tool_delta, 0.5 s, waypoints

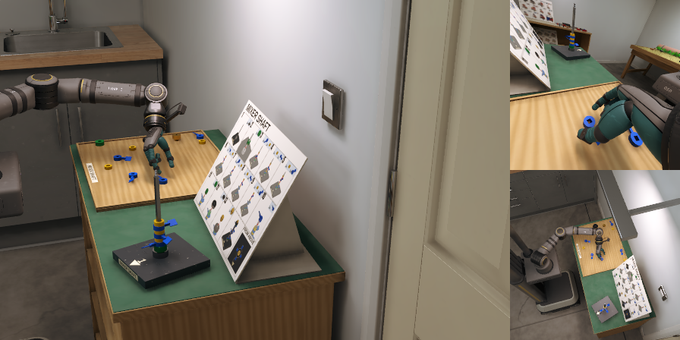R -246 709 1748, 43 86 -27, -53 0 -85, 27, tips 13 12 105, 13 66 106, 5 36 63. Base. Camera 760, 0 38 93, 100 0 0

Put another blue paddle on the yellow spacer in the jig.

R483513527500500499488t500508500i500488500m500500499 B500500500
